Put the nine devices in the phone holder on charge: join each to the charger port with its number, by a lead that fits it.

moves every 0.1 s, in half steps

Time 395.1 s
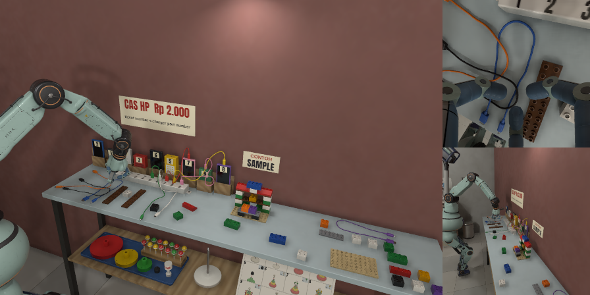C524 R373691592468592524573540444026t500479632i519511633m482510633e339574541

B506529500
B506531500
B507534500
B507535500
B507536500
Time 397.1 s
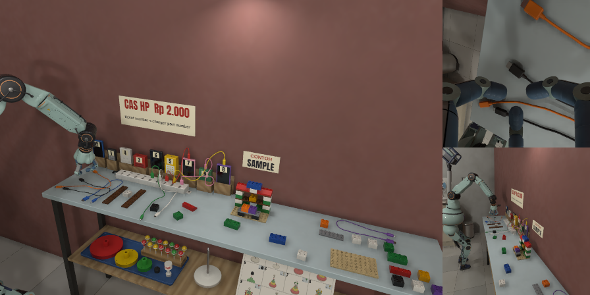C524 R330691609468592524573540444026t500479632i519511633m482510633e296574558

Rt500504504
Rt500506502
Rt500512495
Rt500512495
Rt500512494
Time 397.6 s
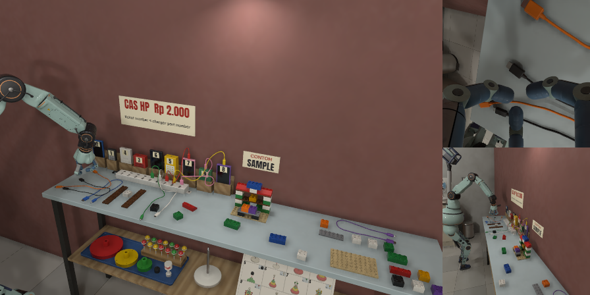C524 R330691609468592524573540444019t500490631i519511633m482510633e296574558

Rt500511494
Rt500511493
Rt500510493
Rt500510492
Rt500509492
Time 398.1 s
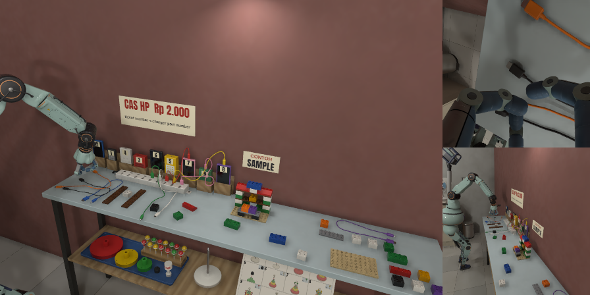C524 R330691609468592524573540444017t500506622i519511633m482510633e296574558

Rt500509491
Rt500508493
Rt500508491
Rt500507491
Rt500507491
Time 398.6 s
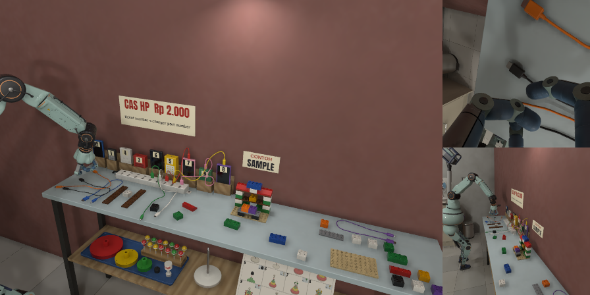C524 R330691609468592524573540444025t500519608i519511633m482510633e296574558

Rt500507492
Rt500506493
hold
Rt500502498
Rt500501500
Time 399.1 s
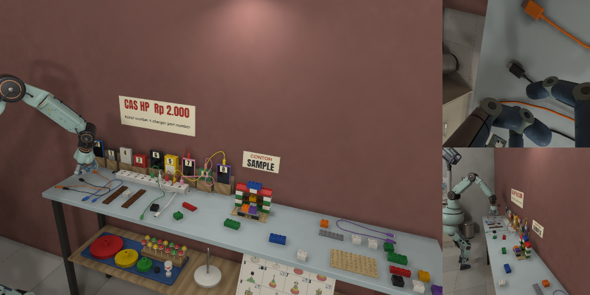C524 R330691609468592524573540444031t500528600i519511633m482510633e296574558

Rt500501501
Rt500501502
Rt500501503
hold
R498502501t500500501
R487518512t500499499
R476534522t500499498
